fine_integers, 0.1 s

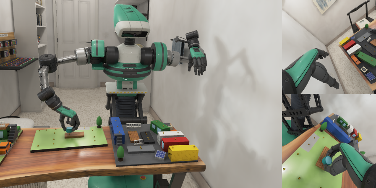R 420 -355 820, 0 -1 -100, -10 100 -1, 27, tips 15 26 124, 24 68 125, 6 67 125, -10 42 56, -22 42 51. L 360 328 1126, 0 -1 -100, -100 1 0, 96, tips 15 12 123, 21 -106 124, 4 -106 125, -13 -107 122, -28 -104 102. Base. Camera 1654 -231 1336, -95 19 -25, 19 98 5
41985,-35468,81988,1527,-31338,93,2694,1453,2565,12398,2361,6774,12509,571,6745,12527,-987,4234,5579,-2187,4229,5100,36039,32802,112556,22078,-22310,99,9600,1504,1199,12309,2111,-10566,12423,402,-10620,12530,-1256,-10690,12154,-2815,-10437,10222,0,0,0

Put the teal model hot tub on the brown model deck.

41965,-35606,81456,1531,-31338,91,1240,1580,4004,12030,2273,6101,12346,561,5972,12260,-1018,4218,5607,-2118,4154,5155,36042,32800,112556,22078,-22309,101,9600,1503,1199,12309,2111,-10566,12423,402,-10620,12530,-1256,-10690,12154,-2816,-10437,10222,1,-5,2
